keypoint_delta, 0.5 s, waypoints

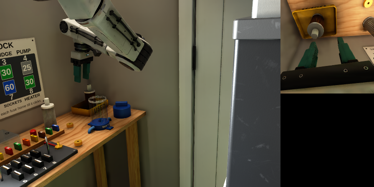R -272 238 1057, -16 98 8, -41 0 -91, 50. Base. Camera 405, -2 29 96, 100 5 0

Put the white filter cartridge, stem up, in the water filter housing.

R386515353506501499497500504
